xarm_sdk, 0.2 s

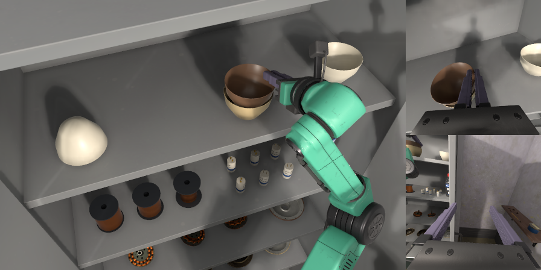R 345 -329 1334, 74 67 -7, 68 -74 4, 80. L 444 409 1550, 63 64 -43, 65 -74 -14, 6. Camera -131 264 2054, 56 31 -77, 45 -89 -3
right.set_servo_cartesian([344.7, -329.4, 1334.1, 148.9, -85.3, 73.5])
right.set_gripper_position(850)
left.set_servo_cartesian([443.8, 408.8, 1550.4, -161.7, -63.1, 25.0])
left.set_gripper_position(62)

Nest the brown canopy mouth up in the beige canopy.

right.set_servo_cartesian([343.8, -329.4, 1334.4, 147.5, -85.2, 75.0])
left.set_servo_cartesian([443.5, 409.7, 1546.3, -162.4, -61.7, 25.6])
left.set_gripper_position(0)
